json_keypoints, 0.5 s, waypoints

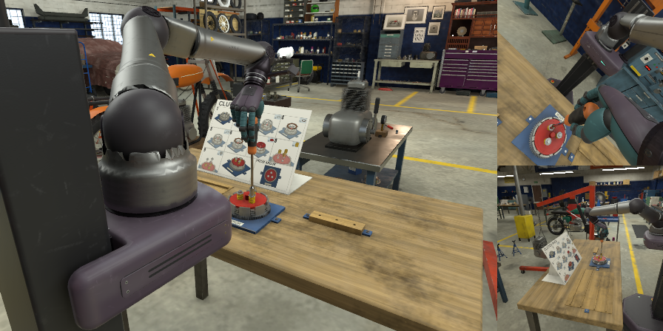R 494 146 242, -1 -1 -100, -95 -31 1, 25, tips 15 26 124, 23 66 125, 6 66 125, -10 43 56, -22 42 51. Base. Camera -222 -419 489, 73 59 -34, 63 -78 0
{"arm": {"points": [495.5, 147.1, 361.5, 515.6, 153.4, 241.3, 472.8, 139.4, 241.8], "thumb": [15.1, 26.0, 123.9], "index": [23.2, 65.9, 125.2], "middle": [6.1, 66.1, 125.2], "ring": [-9.8, 42.9, 55.6], "little": [-21.8, 41.8, 50.7]}, "base": [0.0, 0.0, 0.000]}

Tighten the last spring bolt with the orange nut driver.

{"arm": {"points": [495.8, 146.5, 360.9, 521.0, 154.7, 240.5, 467.8, 137.3, 241.2], "thumb": [15.2, 21.0, 124.3], "index": [23.7, 71.6, 125.4], "middle": [6.1, 71.7, 125.3], "ring": [-10.0, 42.3, 56.1], "little": [-21.3, 41.3, 51.1]}, "base": [0.0, 0.4, 0.000]}
